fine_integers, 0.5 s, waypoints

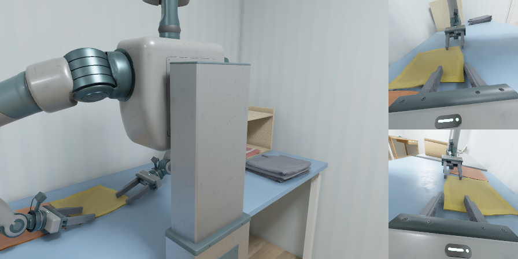R 392 -17 19, -2 95 -30, 100 3 4, 69. L 378 157 19, 17 -94 -31, -98 -17 -4, 69. Base. Camera -582 532 563, 69 -69 -22, -71 -71 1
39225,-1666,1921,-13952,-14752,-10581,6916,37791,15662,1877,15677,-13618,11840,6864,0,0,0

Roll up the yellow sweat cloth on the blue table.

39205,-1649,1395,-13957,-14754,-10577,6916,37775,15627,1686,15682,-13615,11841,6863,12,-8,-2
